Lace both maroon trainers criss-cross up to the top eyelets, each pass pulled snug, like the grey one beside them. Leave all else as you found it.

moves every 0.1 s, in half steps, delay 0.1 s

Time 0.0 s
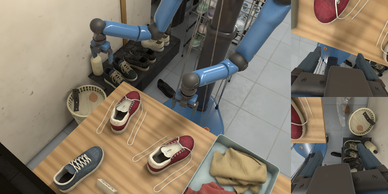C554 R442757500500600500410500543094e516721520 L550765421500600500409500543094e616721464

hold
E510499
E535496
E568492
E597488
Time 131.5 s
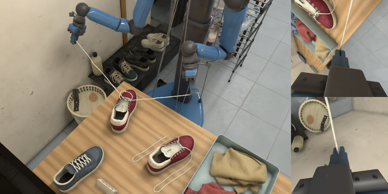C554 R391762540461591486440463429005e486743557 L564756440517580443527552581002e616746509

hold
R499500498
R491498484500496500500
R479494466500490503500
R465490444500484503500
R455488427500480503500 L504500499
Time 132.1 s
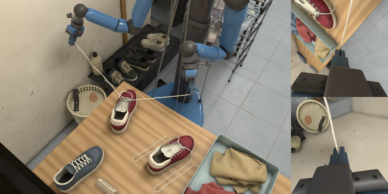C554 R388762535461590484444462427005e484742556 L564756440517580443527552581002e616746509

R448486414500476503500 L520496497498496494500
R445486407499474506500 L542494493495492486500
R443484405499474506500 L570490490493486478500
R446484408499476506500 L593486487492482473500
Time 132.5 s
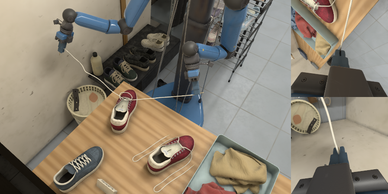C554 R374759513462589476461461417005e468735547 L573755439528576442528552581002e618745511

R450484417498478504500 L600484487493480470500
R456486428498480504500 L596484488493482470500
R463484445498484504500 L578490491498484477500
R471484459498488504500 L560496493502486483500
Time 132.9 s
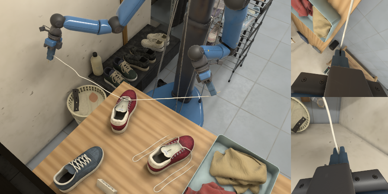C554 R365756498464588470474460412005e460728542 L592752436548567444527550582002e620744515

R476486471501492504500 L545500493507490490500
R482488479500494503500 L536502495508492494500
R498492487 L526500495
R511496494 L519498496
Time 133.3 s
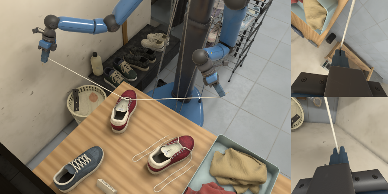C554 R361753492464587467480459411005e454723538 L601752435557566451524544587002e618744518

R516498498501500502500 L518498497
R516498498 L519500498
R516498498 L518500497
R516500498 L516500495
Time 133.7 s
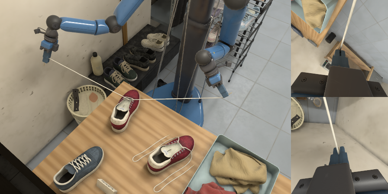C554 R364753491463587468480459411005e456725538 L605752434557566451524544586002e618743521

R515500496 L516500495
R515500496 L515498496
R510498497 L510498500
hold
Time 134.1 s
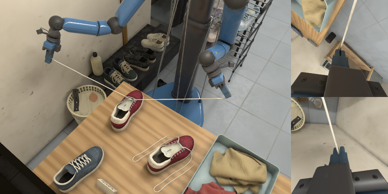C554 R367753490463587468480459411005e459727538 L608752433557566451524544586002e618743523

hold
hold
hold
hold
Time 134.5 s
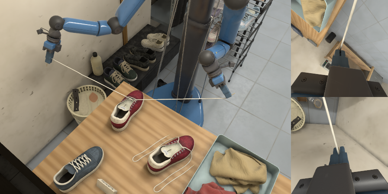C554 R367753490464587468480459411005e459727538 L608752434557566450524544586002e618743523

hold
hold
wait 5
R520492510498508497500 L481500492498496511500
R541482521495520496500 L456502485495494524500
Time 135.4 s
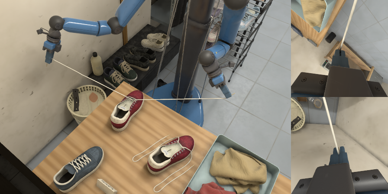C554 R367753490464587468480459411005e459727538 L608752434557566451524544586002e618743523

R566474535492532496500 L429502479493490538500
R588466544488542494500 L408502477490486550500
R601460547486548491500 L397504490490478560500
R606460548483554490500 L395508507494474565500
